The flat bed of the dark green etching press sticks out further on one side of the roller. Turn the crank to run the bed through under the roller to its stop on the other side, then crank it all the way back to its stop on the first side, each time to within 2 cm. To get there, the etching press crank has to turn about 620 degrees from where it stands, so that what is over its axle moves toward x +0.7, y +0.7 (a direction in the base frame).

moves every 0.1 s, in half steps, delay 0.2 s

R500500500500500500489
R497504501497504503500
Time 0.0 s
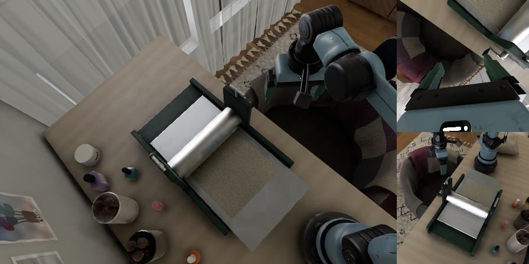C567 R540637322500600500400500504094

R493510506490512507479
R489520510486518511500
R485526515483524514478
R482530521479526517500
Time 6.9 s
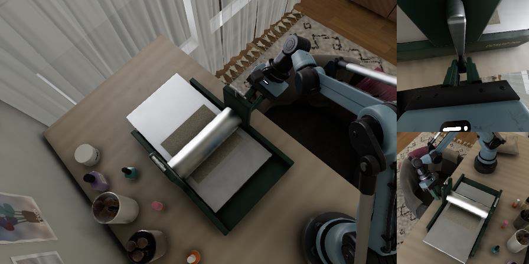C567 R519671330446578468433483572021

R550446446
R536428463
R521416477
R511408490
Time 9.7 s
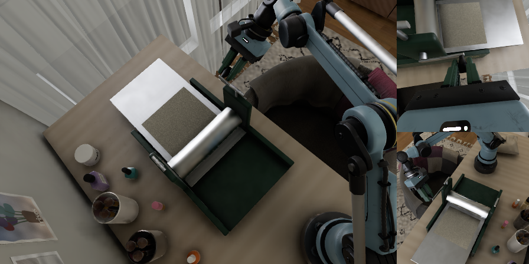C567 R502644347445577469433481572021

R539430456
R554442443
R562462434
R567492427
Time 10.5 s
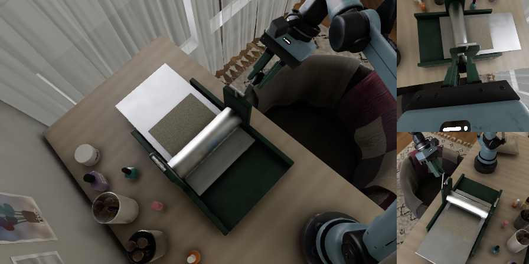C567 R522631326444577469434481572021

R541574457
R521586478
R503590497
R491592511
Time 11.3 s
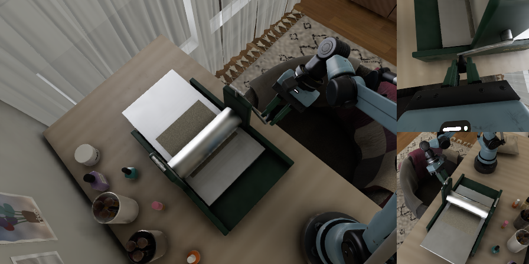C567 R527664320445577468433482572021

R440534565
R436504570
R436478570
R437462568
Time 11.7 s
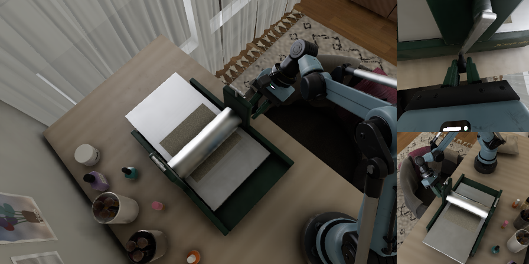C567 R516672333446578468432483571021

R442452562
R454436550
R466424537
R483414519
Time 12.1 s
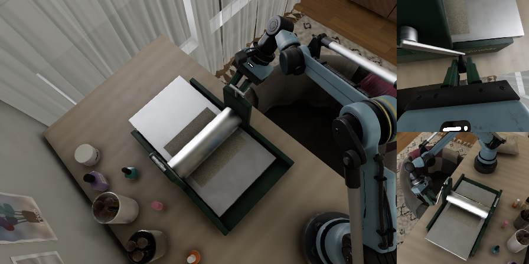C567 R503660347446578468432483571021

R500410500
R512410488
R521412477
R533420464
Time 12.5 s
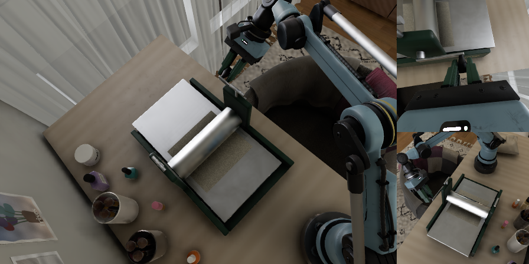C567 R502644347445578469433482572021

R544426456
R554444443
R562466435
R565496433
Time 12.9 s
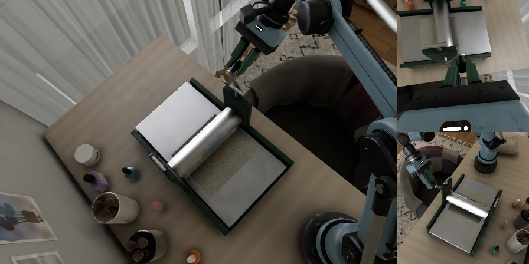C567 R512628337445577469433481572021

R565524433
R564542434
R560554439
R548568451
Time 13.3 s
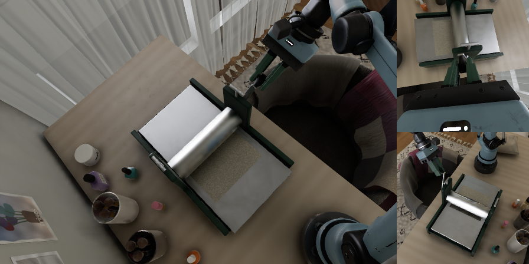C567 R524631324444577469434481572021

R535582465
R515590485
R499594502
R486590516
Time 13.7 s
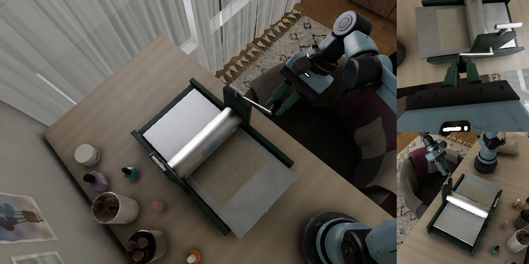C567 R531649317445577468433482572021

R477588527
R464580541
R455566552
R443548564
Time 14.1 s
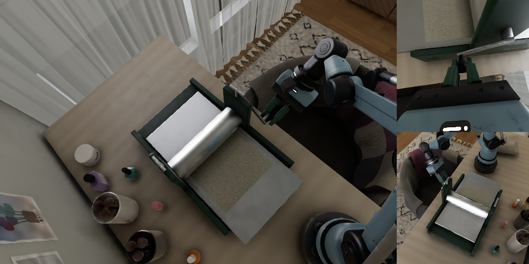C567 R526667322446577467432483572021

R436524570
R433500571
R436474570
R439458567
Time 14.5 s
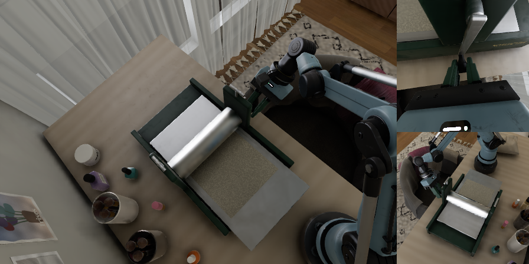C567 R514671334446578468432483572021

R445450561
R457444547
R471440531
R486446518
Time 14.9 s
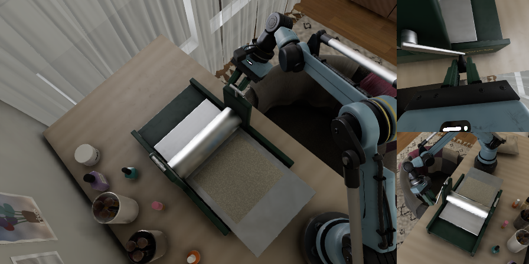C567 R503659347446578467432483571021

R495454506
R500464500
R503476497
R503488497
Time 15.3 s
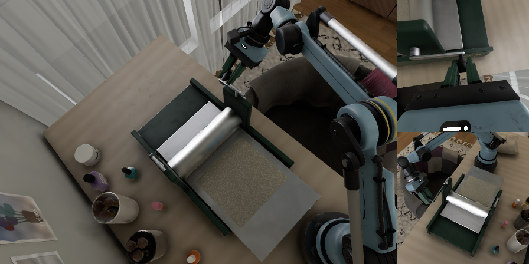C567 R502651348445578468433482572021

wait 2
R503496499497500501540
R502498501497500501540
R504496502499500502540
R504494502500500500540
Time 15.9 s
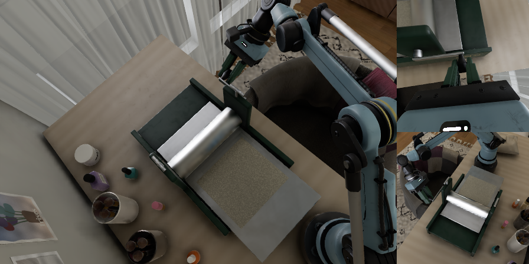C567 R502651348446578468433483572020

R509490504500500500540
R513484506500500500540
R521474512500500500540
R529460517500500500538
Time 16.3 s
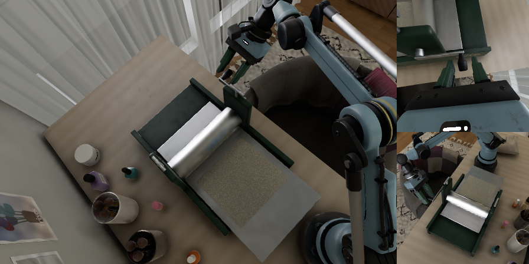C567 R503649349446578468433482572056

R533452519
R533452519
R528462517
R519474511
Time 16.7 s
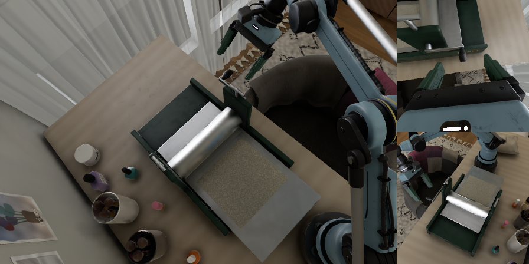C567 R510639353446578468433483572094

R510486507
hold
R500500500
hold
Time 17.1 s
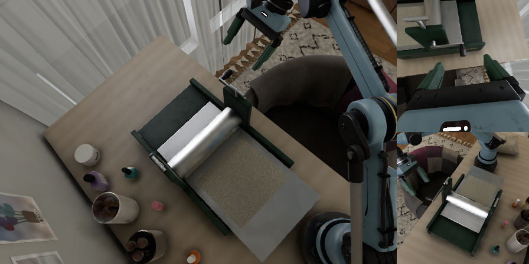C567 R513635355446578468433483572094

hold
hold
hold
hold
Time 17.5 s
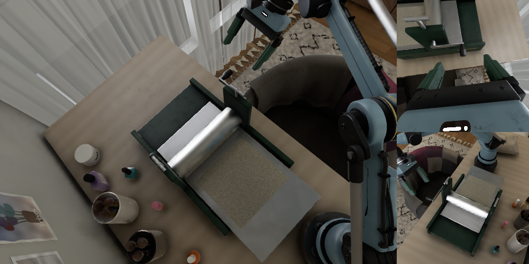C567 R513635354446578468433482572094

hold
hold
hold
hold
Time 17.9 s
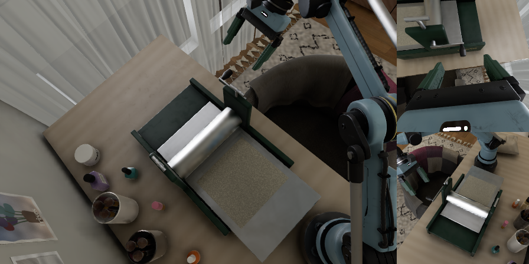C567 R513635354446578468433482572094

done
